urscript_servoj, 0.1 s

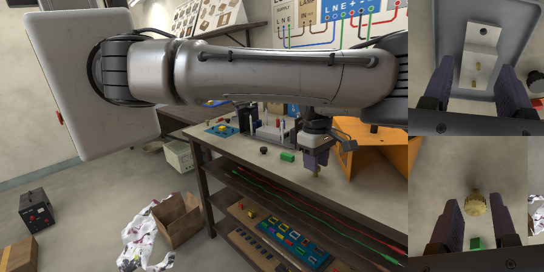R joints 77 60 -100 112 75 -73 -30, 451 -311 45, 0 0 -100, -100 10 0, 32. L joints 71 21 -76 45 72 -83 91, 690 240 41, 0 0 -100, -92 38 0, 48. Torso joints 319. Base. Camera -73 -613 395, 47 80 -37, 82 -55 -16
servoj([1.3387, 1.0485, -1.7451, 1.9477, 1.3120, -1.2673, -0.5248]) # right
rq_move(168) # right
servoj([1.2372, 0.3639, -1.3192, 0.7888, 1.2607, -1.4440, 1.5862]) # left
rq_move(125) # left
set_torso([0.319])
set_base([0.000, 0.000, 0.0000])

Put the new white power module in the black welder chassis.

servoj([1.3250, 1.0426, -1.7485, 1.9372, 1.3009, -1.2539, -0.5248]) # right
rq_move(255) # right
servoj([1.2261, 0.3546, -1.3184, 0.7682, 1.2555, -1.4290, 1.5756]) # left
rq_move(234) # left
